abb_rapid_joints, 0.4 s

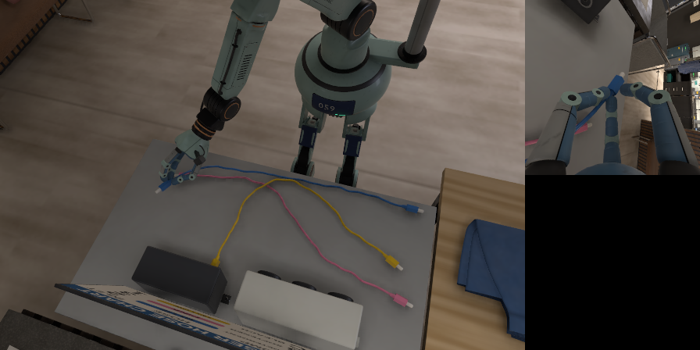R joints 32 33 113 -4 -27 66, 540 -357 967, 68 -44 -58, -22 -88 41, 13, tips 0 -13 146, 19 11 146, -9 3 147. Torso joints 287. Base. Camera 966 104 1864, -48 -21 -85, -30 95 -7
MoveAbsJ [32.3,33.1,113.0,-3.7,-26.7,66.2], vmax, fine, tool0;
g_MoveTo 13.1;
Set_thumb [0.0,-12.9,145.8];
Set_index [18.6,10.6,146.2];
Set_middle [-8.9,3.3,147.5];
Set_torso [287.5];
Set_base [0.0,0.0,0.0];

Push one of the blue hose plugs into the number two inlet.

MoveAbsJ [34.8,36.4,106.7,-40.6,-29.2,88.9], vmax, fine, tool0;
g_MoveTo 0.0;
Set_thumb [0.0,0.2,138.5];
Set_index [18.8,9.7,146.1];
Set_middle [6.1,-12.3,135.2];
